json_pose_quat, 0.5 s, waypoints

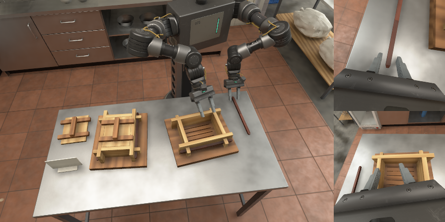R 614 -249 1001, 71 3 -71, 4 -100 0, 53. L 478 38 819, 53 -14 -83, -25 -97 0, 39. Base. Camera 1114 -653 1849, -56 21 -80, 40 92 -3
{"right": {"position": [0.614, -0.249, 1.001], "rotation": [0.009, -0.924, -0.020, -0.382], "gripper": 0.053}, "left": {"position": [0.478, 0.038, 0.819], "rotation": [0.036, 0.950, -0.120, 0.286], "gripper": 0.039}, "base": [0.000, 0.000, 0.000]}

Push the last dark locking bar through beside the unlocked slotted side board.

{"right": {"position": [0.614, -0.250, 1.001]}, "left": {"position": [0.478, 0.038, 0.816], "gripper": 0.000}}
